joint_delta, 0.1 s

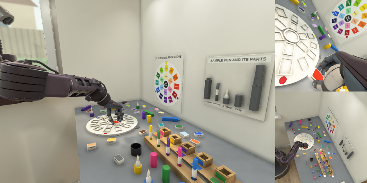R joints 81 79 -95 119 48 -55 42, 466 -326 79, 3 -19 -98, 99 14 0, 19, tips 13 23 104, 20 55 105, 5 55 105, -8 35 47, -18 35 43. Torso joints 619. Base. Camera 168 -892 349, 60 78 -19, 79 -61 -1

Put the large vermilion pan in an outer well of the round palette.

R525423460490445410666485t502515495i499492498m500493498r500500500l500500500
